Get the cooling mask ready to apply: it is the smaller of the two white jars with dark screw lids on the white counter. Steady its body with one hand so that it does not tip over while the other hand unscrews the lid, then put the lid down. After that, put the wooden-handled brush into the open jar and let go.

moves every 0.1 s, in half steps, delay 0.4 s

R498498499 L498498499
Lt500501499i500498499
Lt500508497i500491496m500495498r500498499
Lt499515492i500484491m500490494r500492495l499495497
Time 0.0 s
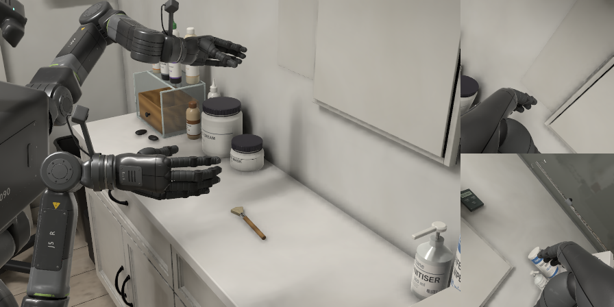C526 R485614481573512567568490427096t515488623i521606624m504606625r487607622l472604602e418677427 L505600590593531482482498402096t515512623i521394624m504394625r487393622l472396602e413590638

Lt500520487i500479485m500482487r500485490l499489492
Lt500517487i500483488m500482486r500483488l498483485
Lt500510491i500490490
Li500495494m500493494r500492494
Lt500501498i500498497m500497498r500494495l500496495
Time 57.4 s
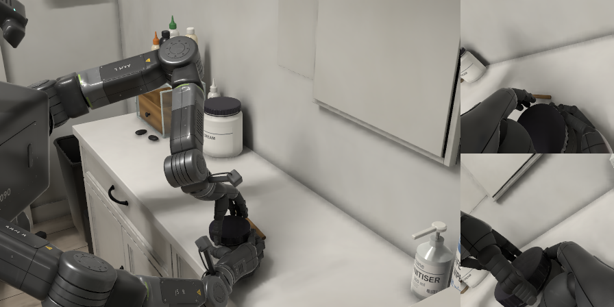C526 R501693532475520595596491527096t514488623i523603625m504600626r487598621l472604602e441649434 L501684531516598491451500413096t514516621i521391622m504390624r488389620l472392600e471600582

L498500499500502500500
hold
hold
Lt500498501i500501501m500503501r500503502l500505503
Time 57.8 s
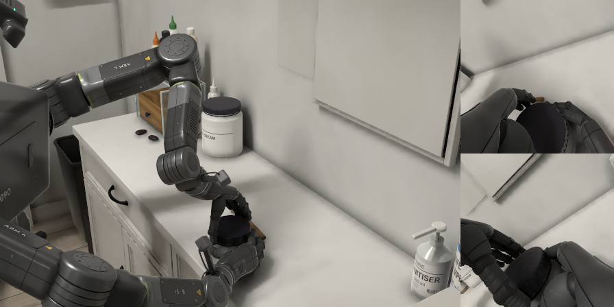C526 R501693532475520595596491527096t514488623i523603625m505600626r487598621l472604602e441649434 L501685531517598488440501420096t514516621i521391622m504390624r488389620l472392600e470600584

Rt496557499r501495501 Lt500496502i500504502m500505502r500505502l500506504
Lr500506501
Lt500497502i500505502m500504501r500506500
Rr501493501 Lt500497501m500505500r500505500l500502501
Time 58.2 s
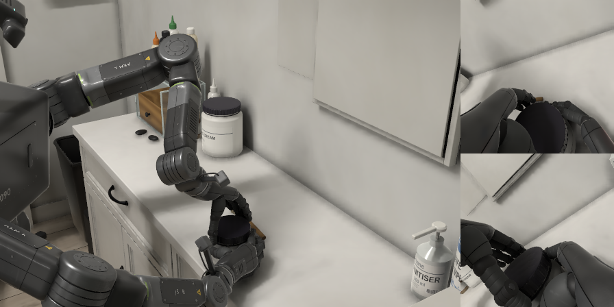C526 R501693532475520595596491527096t514488623i524603625m505600626r487598621l472604602e441649434 L501685531517598488439500421096t515515621i521391622m504390624r488390620l472393601e470600584

Lt500497501m500505500r500506500l501504502
Lt500495501i500504501m500505500r500506500
Lt500498501i500508501m500505500r500506500l500499499
Lt500489503i500506502m500502500r500502500l500502501
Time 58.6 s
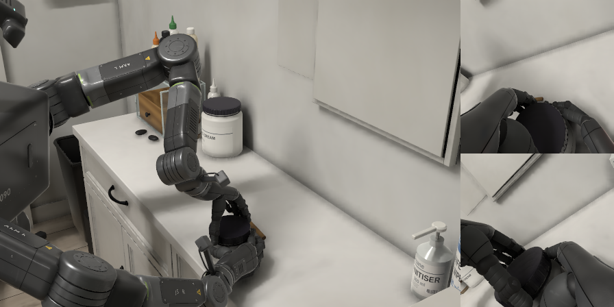C526 R501693532475520595596491527096t514488622i524603625m505600626r487598622l472604602e441649434 L501685531517598488439500421096t515512623i521396625m504397625r488398621l472398604e470600584

Lt500467505i499514503m500508501
L498498499t501446500i499525503m500514501l500503502
Lt502441496i499532502m500518500r500501500
Lr500510501
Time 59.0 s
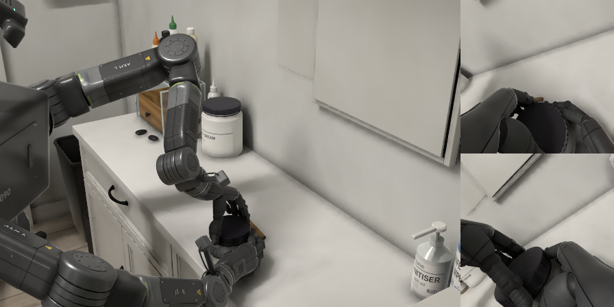C526 R501693532475520595596491527096t513487622i524603625m505600626r487598622l472604602e441649434 L501685531517598488439500421096t515510624i521400625m504400625r488404621l472400605e470600584

Lt501445495i499532502m500519499
hold
Lr501507501
hold
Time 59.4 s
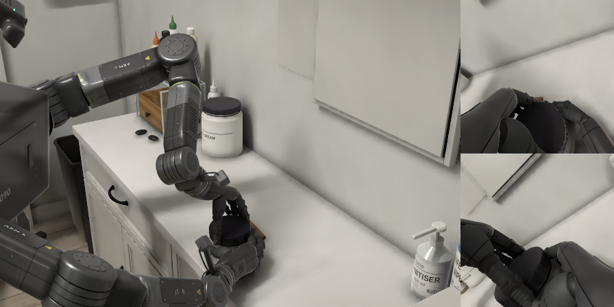C526 R501693532475520595596491527096t514487622i524603625m505600626r487598622l472604602e441649434 L501684531516598487439500421090t516504625i521400626m504400625r487405622l473404607e470599584

R498500499 L499500502500498500500
R499500502 L498502499500488500500t500444495r501508500
R500500504 L498506496501478498500
R500500507 L497506493500470500500
R499500509 L497506493500468500500
R499500509 L498508492500466500500t510446496m499521500r500512501
R498502511 L496508491500464500500t516447497
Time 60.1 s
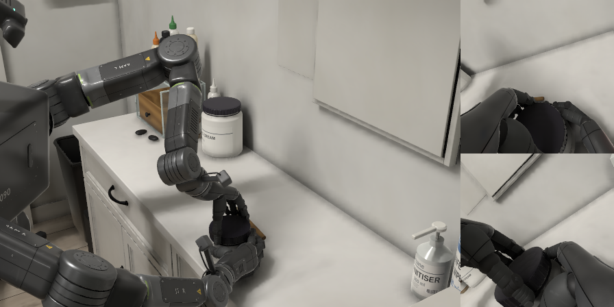C526 R501693532474520595596491528096t513487622i524603625m505600626r487598622l472604602e442648435 L501685531518598489445501416090t512504625i522400626m505399625r488404621l473404607e471600582

R497502512t499557499r500493501 L496508491499462502500t522447497i496530502m497522500r499513502
R497502512 L498508492499464502500t527447497i495530502r498514502
R497502512t501557499m500485499r500492501 L498508492499464502500t533447497i494529502m495523500r497514502
R497502512 L497508493497466501500
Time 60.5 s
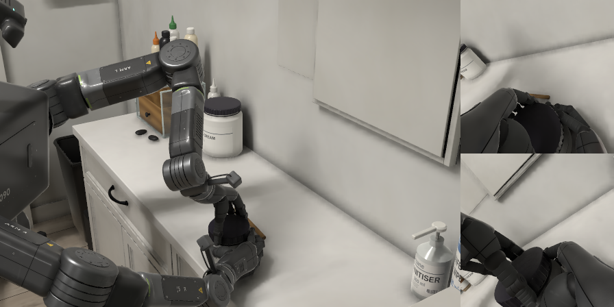C526 R500693532472520594595491530096t512487622i524602625m505600626r487598622l472604602e442648436 L501684530520598493463501407088t499502623i524401626m507397625r489399621l473404607e472602578

L497508493497472501500t537446497i493529501m493524499r496515502
Rt506560499i496474503m499486500r501496500 Lt520446497i496530502m496520500r498509502
R498504515
hold
